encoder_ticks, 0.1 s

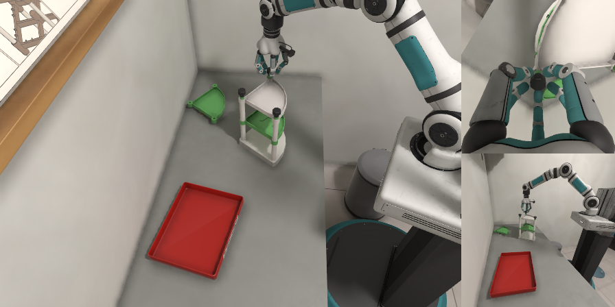R joints 21 43 75 0 62 -35, 664 -229 295, 0 0 -100, 97 25 0, 36, tips 0 -26 147, 25 -8 147, 15 21 147, -15 21 146, -25 -8 146. Torso joints 706. Base. Camera 233 787 1110, 34 -54 -77, -88 -48 -5
2284,2538,2903,2045,2751,1647,36,0,-26,147,25,-8,147,15,21,147,-15,21,146,-25,-8,146,706,0,0,2048

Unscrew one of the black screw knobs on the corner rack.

2284,2535,2907,2046,2746,1941,36,0,-25,147,25,-8,147,15,22,147,-15,21,146,-25,-8,146,706,0,0,2048
